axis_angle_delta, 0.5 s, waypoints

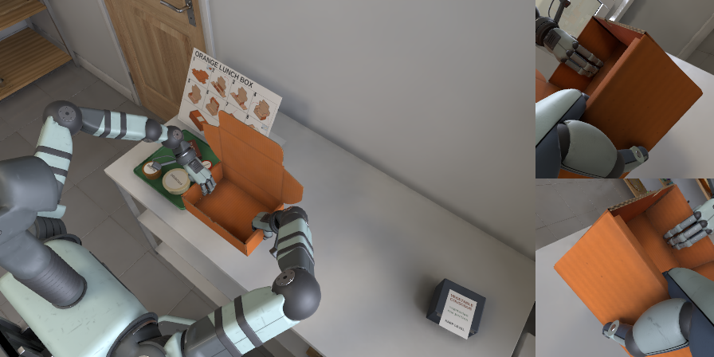R 501 -107 123, 0 -3 -100, -6 100 -3, 3, tips 14 33 104, 18 48 105, 3 49 104, -11 48 102. L 498 144 125, -1 -12 -99, 0 99 -12, 5, tips 13 -30 104, 17 -47 106, 3 -48 105, -11 -48 102. Base. Camera 111 -450 1166, 44 37 -82, 64 -77 0

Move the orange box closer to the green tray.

right position: 0.3 -0.9 0.0; rotation: 0.05 -0.45 -0.89 0.3; gripper: 0.0; thumb: 0.4 3.7 -2.4; index: -0.3 -2.6 -1.5; middle: 0.1 -0.8 -0.4; ring: 0.1 -0.6 -0.3
left position: 0.4 -1.0 0.0; gripper: 0.0; thumb: 0.0 -1.0 -0.3; index: 0.0 0.8 -0.3; middle: 0.0 0.3 -0.1; ring: 0.0 0.1 0.0
base: 0.0 0.0 0.0
